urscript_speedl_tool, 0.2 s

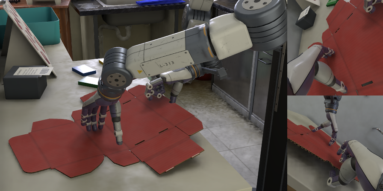R 34 497 1093, -48 84 -27, -73 -55 -41, 31, tips 16 15 107, 16 78 107, 6 44 74, -10 40 66, -22 39 60. L -93 508 948, 3 100 -9, 52 -9 -85, 96, tips 15 12 123, 21 -106 124, 4 -107 125, -13 -107 122, -28 -104 102. Base. Camera 1311, 0 39 92, 100 0 0

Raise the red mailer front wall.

speedl(in_tool([0.003, 0.010, 0.000, -0.03, 0.01, 0.00]), a=5) # right
rq_move(172) # right
set_thumb([0.000, 0.000, 0.000]) # right
set_index([0.000, 0.000, 0.000]) # right
set_middle([0.000, 0.000, 0.000]) # right
set_ring([0.000, 0.000, 0.000]) # right
set_little([0.000, 0.000, 0.000]) # right
speedl(in_tool([0.000, 0.000, 0.000, 0.00, 0.00, 0.00]), a=5) # left
rq_move(0) # left
set_thumb([0.000, 0.000, 0.000]) # left
set_index([0.000, 0.000, 0.000]) # left
set_middle([0.000, 0.000, 0.000]) # left
set_ring([0.000, 0.000, 0.000]) # left
set_little([0.000, 0.000, 0.000]) # left
set_base([0.000, 0.000, 0.00])
